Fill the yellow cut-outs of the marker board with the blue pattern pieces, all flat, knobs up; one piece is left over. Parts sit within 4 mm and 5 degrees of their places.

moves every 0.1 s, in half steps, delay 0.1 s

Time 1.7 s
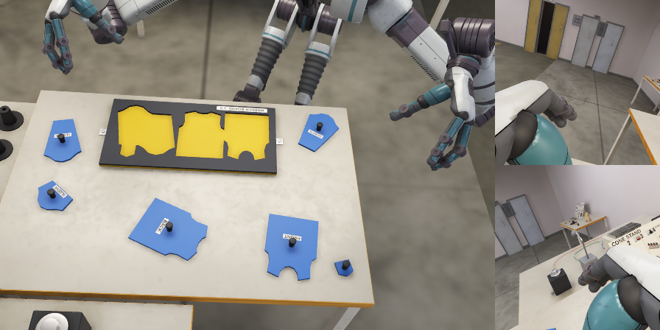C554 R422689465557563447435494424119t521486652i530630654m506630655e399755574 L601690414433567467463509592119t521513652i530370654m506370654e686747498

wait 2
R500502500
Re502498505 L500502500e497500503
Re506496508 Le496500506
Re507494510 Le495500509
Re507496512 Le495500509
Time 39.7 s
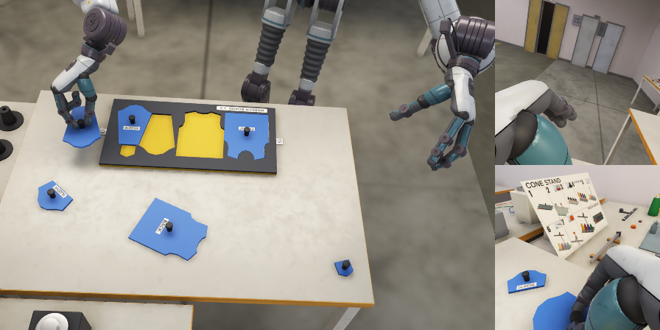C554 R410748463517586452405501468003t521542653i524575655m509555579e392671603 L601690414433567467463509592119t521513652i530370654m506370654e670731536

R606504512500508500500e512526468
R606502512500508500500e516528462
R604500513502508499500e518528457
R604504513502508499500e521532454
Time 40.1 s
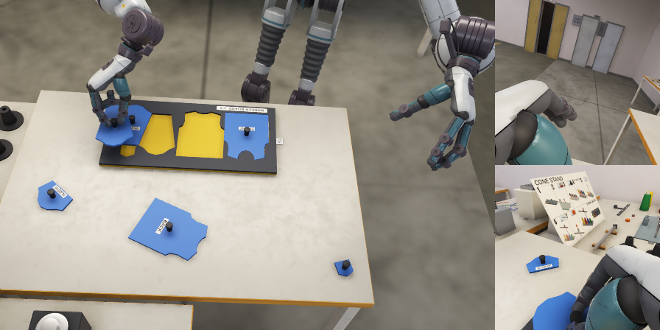C554 R431748466514586451403501474003t521542653i524575655m509555579e395677596 L601690414433567467463509592119t521513652i530370654m506370654e669731536

R601510510502508499500e526538449
R586520508500508500500e527538453
R567532508500508500500e526538460
R537534505e520530476
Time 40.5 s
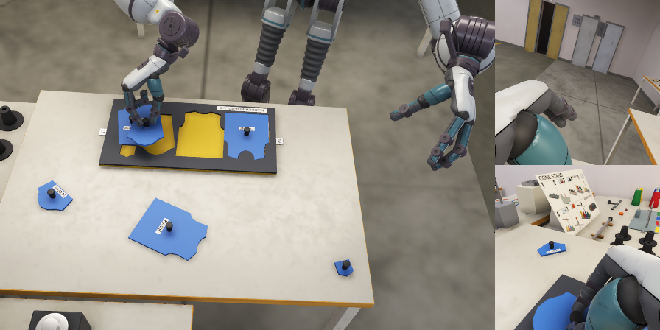C554 R450751468511586450402501480003t521542653i524575655m509555579e400684587 L601690414434567467463509592119t521513652i530370654m506370654e670731536

R516524502500504500500e512518488
R504510500
hold
hold
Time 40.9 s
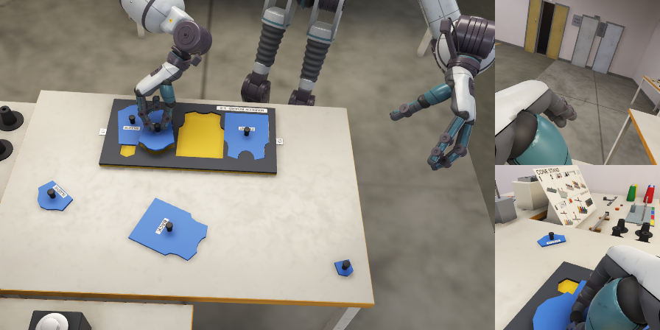C554 R454755469510586450402501483003t521542653i524575655m509555579e402687585 L601690414434567467463509592119t521513652i530370654m506370654e669731536

hold
R501506497498502501500
R502514495497504503500
R500518496497504503500
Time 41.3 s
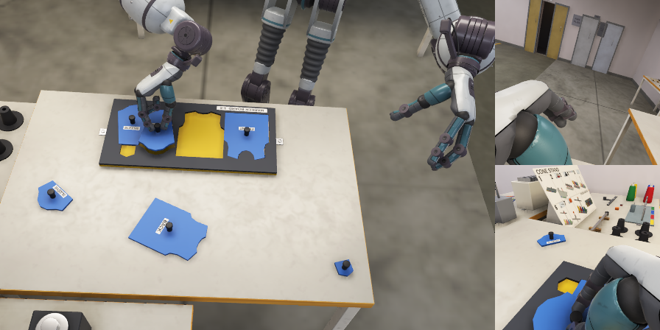C554 R454756468509586449401500483003t521542653i524575655m509555579e403688584 L601690414433567467463509592119t521513652i530370654m506370654e669731536

R501514497
R501510502
R501506506
R500504509
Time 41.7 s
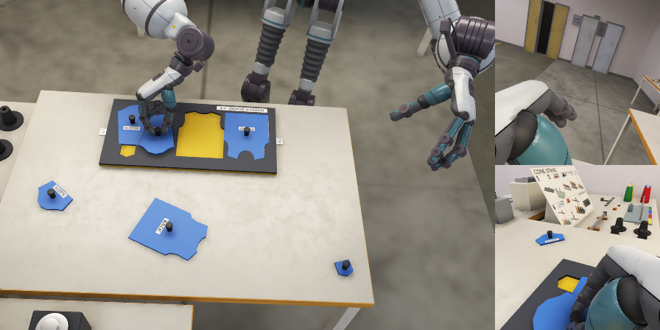C554 R454759468507585448401499485003t521542653i524575655m509555579e403690584 L601690414433567467463509592119t521513652i530370654m506370654e669731536

R499502507
R500504504504500498500
R500504500506500499500
R501504497507500501500
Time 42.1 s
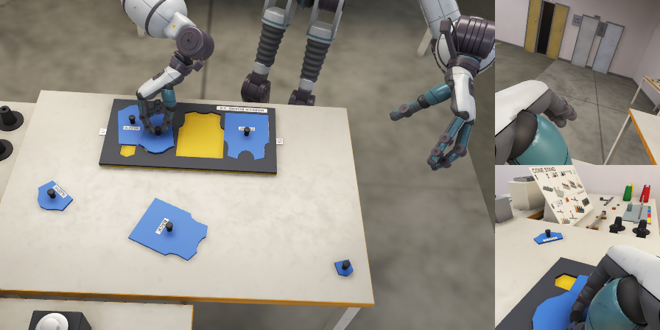C554 R454760469508586449401500485003t522542653i524575655m509555579e403690585 L601690414433567467463509592119t521513652i530370654m506370654e669731536

R501504497
R501502497502500499500
R500500500502500499500
hold
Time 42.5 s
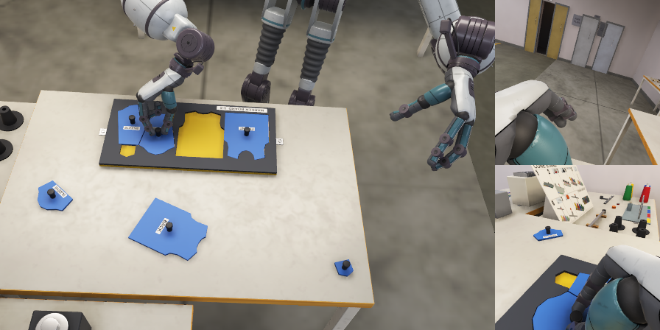C554 R454760469507587452401500485003t521542653i524575655m509555579e404690584 L601690414433567467463509592119t521513652i530370654m506370654e669731536

hold
R500502500t501504499i501495499m500501500
R500504500t500501500i500498500
R500502500t500499500i500501500m500499500
Rm500499500
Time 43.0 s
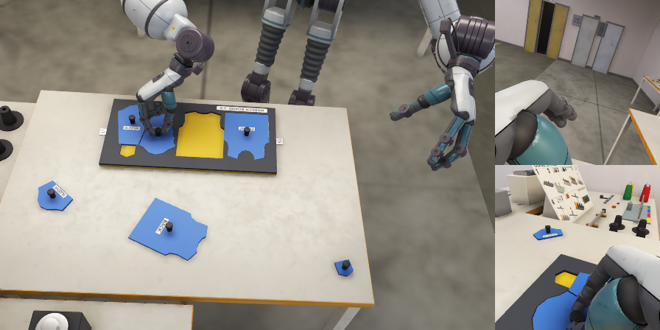C554 R454761469507588452401500485003t522542653i524575655m509556579e404690584 L601690414433567467463509592119t521513652i530370654m506370654e669731536

Rt500499500i500501500
R500498500t500498500i500501500
R499496503t500496500i500503500
R499492507t500493500i499507500m500500502e494490501
R499480518t500493500i499507500m500499505e489484509
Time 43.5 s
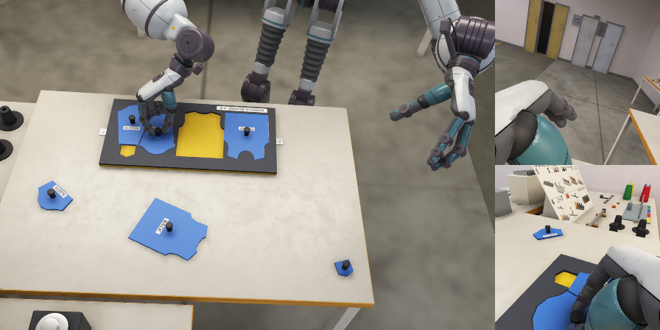C554 R454760469507588452401500485008t521538653i524578655m509555579e403689584 L601690414433567467463509592119t521513652i530370654m506370654e670731536

R499470527m500498509e485482520
R498462536m500499509e483480527
R497466538m500500505
R498478525m500500503
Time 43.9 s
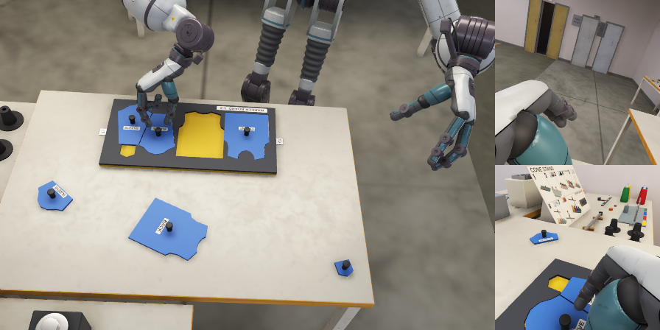C554 R454754475507587452401500485016t521532653i523584655m509553589e400686589 L601690414433567467463509592119t521513652i530370654m506370654e669731536

Rm500500503
hold
Rm500501502
hold
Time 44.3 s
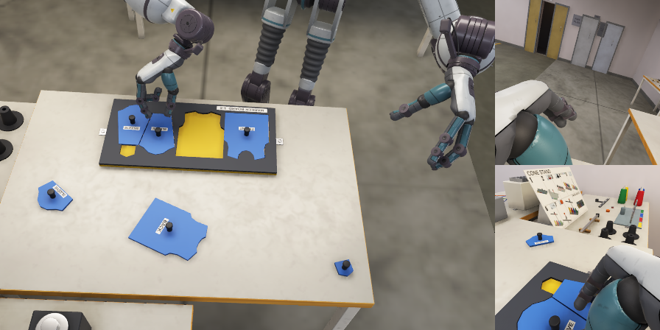C554 R453752477507588452401500485016t521532653i523584655m509553592e400685590 L601690414433567467463509592119t521513652i530370654m506370654e669731536

Rm500501501
R501496493500502500500
R506488480500504500500
R513478455498508501500
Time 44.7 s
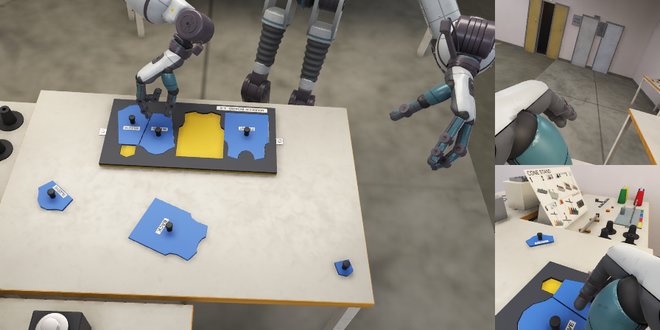C554 R454751477507588452401500486016t521532653i523584655m509554593e400685588 L601690414433567467463509592119t521513652i530370654m506370654e669731536

R518472427498510501500e528506429
R524474404497512499500e539506409
R526482395497512499500e549510402
R528494394500512500500e556514403
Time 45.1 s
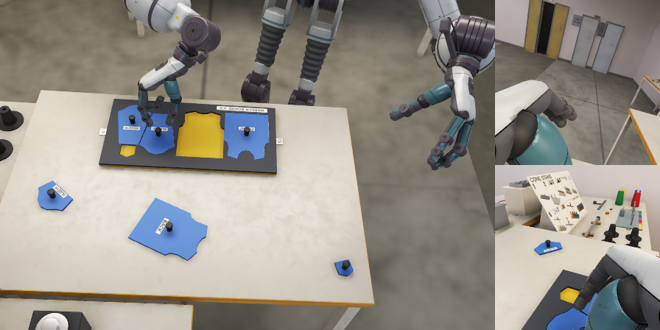C554 R457746460504587450400500493016t521532653i523584655m509554593e408687571 L601690414434567467463509592119t521513652i530370654m506370654e670731536

R527496392498512501500e563514405
R527496392496512502500e567510409
R528502394497512499500e571508412
R527502392497512499500e575504412
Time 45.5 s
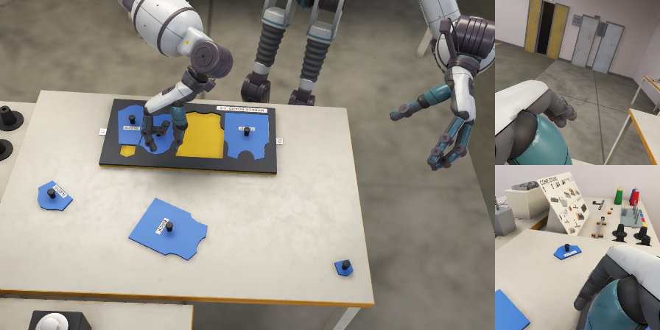C554 R463746438499586450400500501016t521532653i523584655m509554593e422689551 L601690414434567467463509592119t521513652i530370654m506370654e669731536

R527506392496512502500e580504414
R526516395496512502500e587506420
R524532400496512502500e594508426
R520538417496512502500e587510440
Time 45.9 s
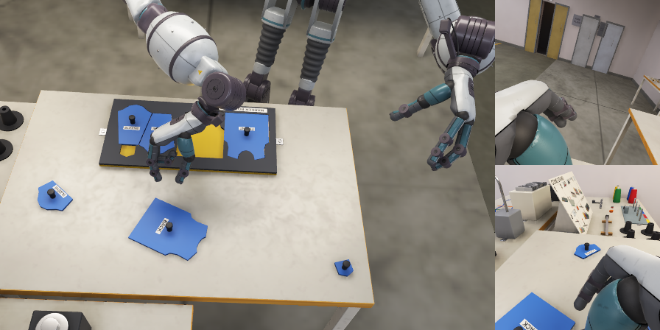C554 R468748415495586449401501510016t521532653i523584655m509554593e440690534 L601690414434567467463509592119t521513652i530370654m506370654e670731535

R514536443496510500500e567510458
R506522469
R500508489498502501500
hold
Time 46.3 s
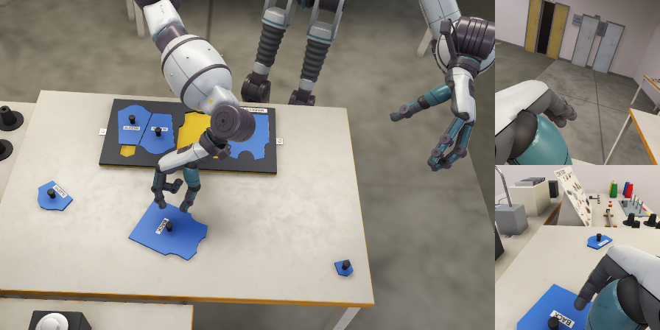C554 R471754404492585448401501516016t521532653i523584655m509554593e450691528 L601690414433567467463509592119t521513652i530370654m506370654e670731535

hold
hold
R496516482
R492530466t500501501i500498500
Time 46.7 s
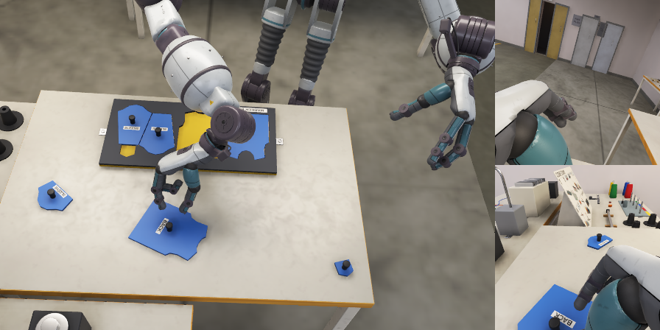C554 R471754404492585448401500516016t521532653i523584655m509554593e451692527 L601690414433567467463509592119t521513652i530370654m506370654e670731536

R492536462t500500501i500499500
R492530466t500503499i500495499m500500499
R494520476498500501500t500502500i500498500m500501500
R497510488t500505500i500495500
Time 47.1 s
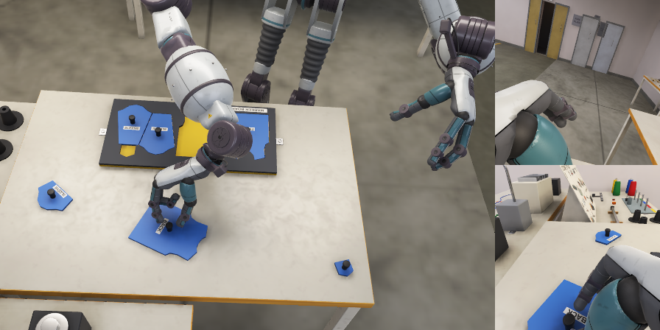C554 R469761397492585448401500516013t521534653i523581655m509554592e459693524 L601690414434567467463509592119t521513652i530370654m506370654e670731535

R500504496t500507500i501493500
Rt500510500i501495500
Rt500505500i501495500
Rt500500499i500499500
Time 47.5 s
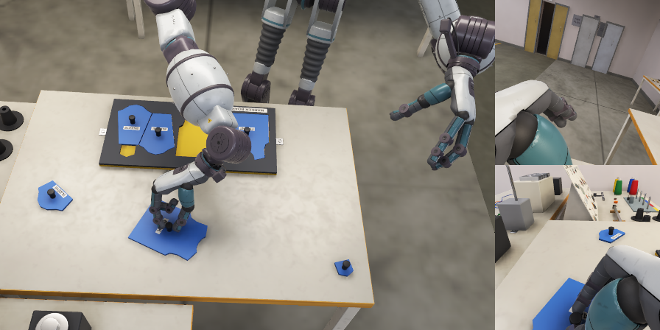C554 R469762396492585448401500516004t521541654i524576655m509555593e459693523 L601690414434567467463509592119t521513652i530370654m506370654e670731536

Rt500502498i500495498m500500499
Rt501506498i501492497m500499496
hold
Rm500500496
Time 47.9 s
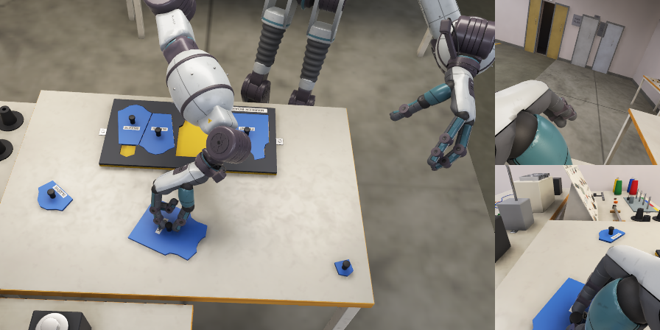C554 R469762396492585448401500516004t522540653i524574654m509554590e459693523 L601690414433567467463509592119t521513652i530370654m506370654e670731536

Rm500500496
Rm500500496
Rm500500496
hold
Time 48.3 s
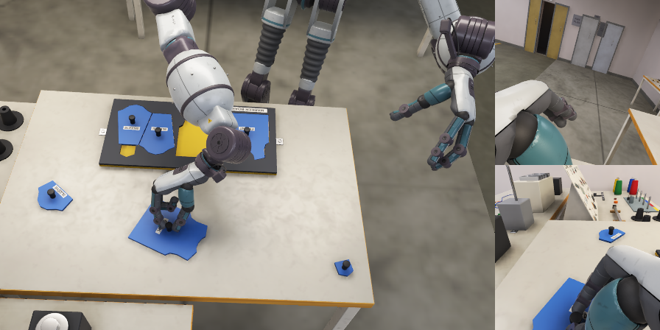C554 R469762396492585448401500516004t522540653i524574654m509554585e459693523 L601690414433567467463509592119t521513652i530370654m506370654e670731536

R500496500m500500496
R498482501500496500500
R499464503500492500500m500500496e468482507
R499444513500480500500e435474522
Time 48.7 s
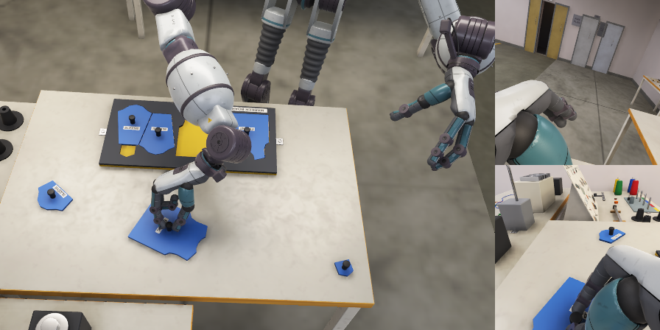C554 R469760396492585448401500514004t522540653i524574654m509554581e456692524 L601690414433567467463509592119t521513652i530370654m506370654e670731535

R501436526500468500500i501495499m500501498e410472539
R501450541500460500500
R504470553500458500500
R506490559501458497500t501507498i501493498m500501500
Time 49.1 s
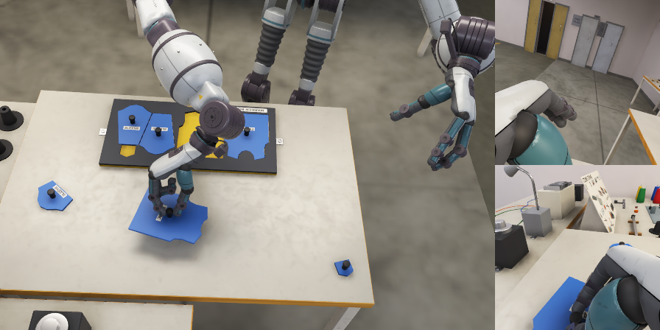C554 R470749402504585447400499492004t522541653i524575655m509555579e438688534 L601690414433567467463509593119t521513652i530370654m506370654e669731536

R508496558501458497500e419490569
R508500558499458498500e425486568
R508500558499458498500e431486567
R509502560502458499500e435486566
